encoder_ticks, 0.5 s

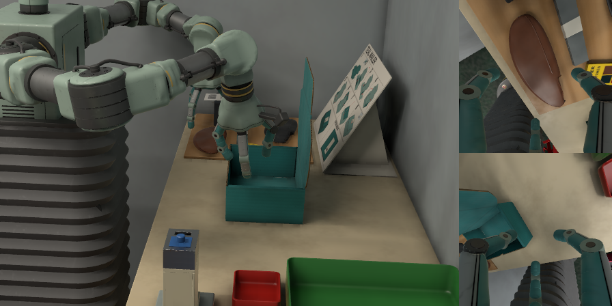R joints 98 56 -87 104 -109 97 -11, 510 -249 190, 14 27 -95, -85 -46 -26, 69, tips 0 -43 147, 37 21 147, -37 21 147. L joints 97 73 -103 122 -123 100 21, 383 372 81, 0 0 -100, 100 7 0, 128, tips 0 72 147, 62 -36 147, -62 -36 147. Torso joints 317. Base. Camera 515 -1665 707, -3 94 -34, 100 4 3
3160,2680,1060,3228,811,3151,1927,69,0,-43,147,37,21,147,-37,21,147,3153,2883,876,3433,654,3189,2290,128,0,72,147,62,-36,147,-62,-36,147,317,0,0,2048

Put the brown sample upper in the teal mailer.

3158,2680,1060,3229,811,3149,1928,70,0,-43,147,37,21,147,-37,22,147,3067,2866,842,3406,626,3071,2345,128,0,72,147,62,-36,147,-62,-36,147,318,0,0,2048
